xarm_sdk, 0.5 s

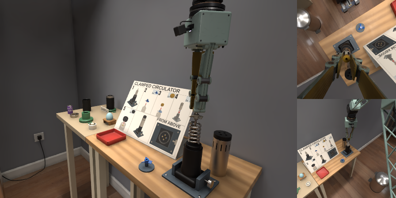R 757 -359 269, 0 0 -100, 63 78 0, 24. Camera 308 -610 395, 68 70 -23, 72 -69 3
arm.set_servo_cartesian([756.6, -359.3, 269.2, 179.9, 0.1, 141.2])
arm.set_gripper_position(114)

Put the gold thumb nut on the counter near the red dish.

arm.set_servo_cartesian([755.0, -354.0, 293.5, 179.9, 0.2, 132.2])
arm.set_gripper_position(0)
